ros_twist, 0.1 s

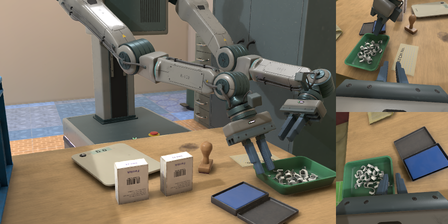R 860 -32 48, 56 5 -83, -17 -97 -18, 18. L 778 137 69, 15 -79 -60, -98 -5 -17, 18. Camera 1373 -608 390, -82 50 -27, 52 85 0

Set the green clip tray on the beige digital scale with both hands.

right_twist: {linear: {x: 0.017, y: 0.002, z: -0.039}, angular: {x: 0.00, y: 0.00, z: 0.00}}
right_gripper: {position: 0.018}
left_twist: {linear: {x: 0.000, y: 0.000, z: 0.000}, angular: {x: 0.00, y: 0.00, z: 0.00}}
left_gripper: {position: 0.018}
